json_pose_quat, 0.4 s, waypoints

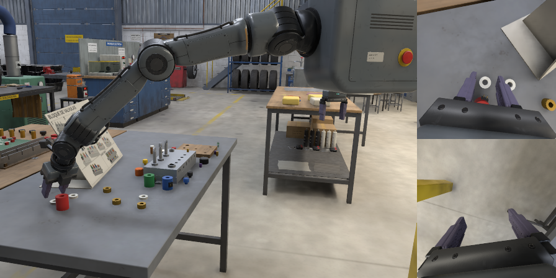R 518 -289 205, 0 0 -100, 0 100 0, 94. L 312 872 44, 48 28 -83, 50 -87 -1, 44. Base. Camera -891 730 485, 93 -29 -23, -29 -96 2
{"right": {"position": [0.518, -0.289, 0.205], "rotation": [0.000, 0.000, -1.000, 0.000], "gripper": 0.094}, "left": {"position": [0.312, 0.872, 0.044], "rotation": [0.078, -0.924, -0.246, -0.283], "gripper": 0.044}, "base": [0.000, 0.000, 0.000]}

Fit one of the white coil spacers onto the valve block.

{"left": {"position": [0.315, 0.873, 0.020], "rotation": [0.078, -0.924, -0.246, -0.282]}}
